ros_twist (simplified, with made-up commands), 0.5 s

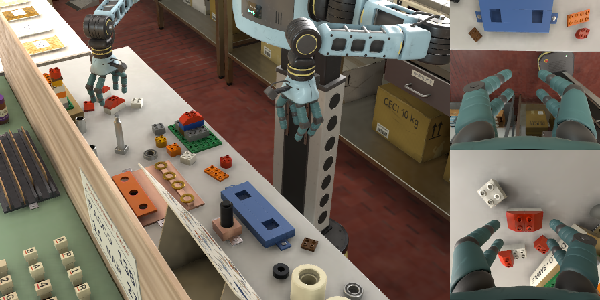R 454 -340 50, 0 0 -100, 99 17 -1, 77, tips 18 -47 131, 19 46 131, -19 46 131, -19 -46 131. L 380 340 196, 0 0 -100, -25 -97 0, 40, tips 19 28 131, 19 -28 131, -19 -28 131, -19 28 131. Base. Camera 1261 1021 899, -57 -60 -57, -71 70 -2

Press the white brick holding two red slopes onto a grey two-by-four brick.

right_twist: {linear: {x: 0.000, y: -0.001, z: -0.043}, angular: {x: 0.00, y: 0.00, z: 0.00}}
right_gripper: {position: 0.056}
right_thumb: {thumb_x: 0.000, thumb_y: 0.026, thumb_z: 0.000}
right_index: {index_x: 0.000, index_y: -0.023, index_z: 0.000}
right_middle: {middle_x: 0.000, middle_y: -0.023, middle_z: 0.001}
right_ring: {ring_x: 0.000, ring_y: 0.023, ring_z: 0.002}
left_twist: {linear: {x: 0.000, y: 0.000, z: 0.000}, angular: {x: 0.00, y: 0.00, z: 0.00}}
left_gripper: {position: 0.039}
left_thumb: {thumb_x: 0.000, thumb_y: 0.000, thumb_z: 0.000}
left_index: {index_x: 0.000, index_y: 0.000, index_z: 0.000}
left_middle: {middle_x: 0.000, middle_y: 0.000, middle_z: 0.000}
left_ring: {ring_x: 0.000, ring_y: 0.000, ring_z: 0.000}
cmd_vel: {linear: {x: 0.000, y: 0.000}, angular: {z: 0.000}}
